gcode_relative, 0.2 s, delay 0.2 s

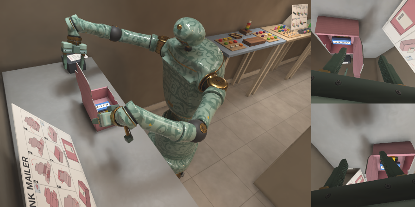R 679 -232 1039, 24 30 -92, -97 1 -25, 70. L 672 176 1039, 19 -70 -69, 98 5 21, 71. Base. Camera 849 699 1636, -47 -58 -67, -84 53 13

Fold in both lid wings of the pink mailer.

T1 G91 G1 X-0.3 Y-0.1 Z0.4
